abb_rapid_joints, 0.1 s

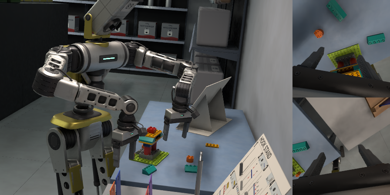R joints 83 52 -102 108 -100 74 53, 409 -223 103, 0 0 -100, 9 -100 0, 88. L joints 78 25 -90 91 -96 90 44, 431 83 128, -12 5 -99, -38 -92 0, 88. Torso joints 467. Base. Camera 1258 -1304 675, -56 79 -23, 80 59 7
T_ROB_R: MoveAbsJ [82.9,52.5,-102.3,108.3,-99.9,74.4,52.7], vmax, fine, tool0;
T_ROB_R: g_MoveTo 87.6;
T_ROB_L: MoveAbsJ [78.4,24.8,-90.3,90.6,-95.5,90.1,43.7], vmax, fine, tool0;
T_ROB_L: g_MoveTo 87.8;
Set_torso [467.1];
Set_base [0.0,0.0,0.0];

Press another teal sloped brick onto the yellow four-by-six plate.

T_ROB_L: MoveAbsJ [77.3,22.1,-91.9,82.0,-99.0,85.6,23.3], vmax, fine, tool0;
Set_base [-0.2,0.0,0.0];
